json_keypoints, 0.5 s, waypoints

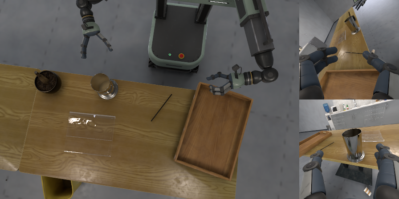R 506 -438 930, 90 36 -25, 33 -93 -16, 126, tips 0 -75 146, 12 74 147, -12 74 147. L 609 135 984, 21 -92 -32, -79 4 -61, 59, tips 0 42 142, 12 -34 134, -12 -34 134. Camera 861 -90 1922, -15 -4 -99, -14 99 -2
{"right": {"points": [398.5, -481.1, 960.0, 482.4, -370.0, 941.2, 530.2, -506.1, 918.2], "thumb": [0.0, -74.9, 145.6], "index": [11.5, 73.7, 146.7], "middle": [-11.5, 73.7, 146.7]}, "left": {"points": [584.0, 246.0, 1022.5, 577.4, 136.7, 959.3, 640.0, 133.6, 1007.9], "thumb": [0.0, 42.3, 142.2], "index": [11.5, -34.2, 134.1], "middle": [-11.5, -34.2, 134.1]}}

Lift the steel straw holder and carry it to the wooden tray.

{"right": {"points": [457.1, -453.8, 915.7, 545.3, -352.0, 875.9, 585.7, -492.4, 874.4], "index": [11.5, 73.6, 146.8], "middle": [-11.5, 73.6, 146.8]}, "left": {"points": [620.8, 192.9, 1017.7, 601.4, 106.0, 930.5, 642.2, 77.5, 975.9], "thumb": [0.0, 32.4, 129.6], "index": [11.5, -32.3, 131.1], "middle": [-11.5, -32.3, 131.1]}}
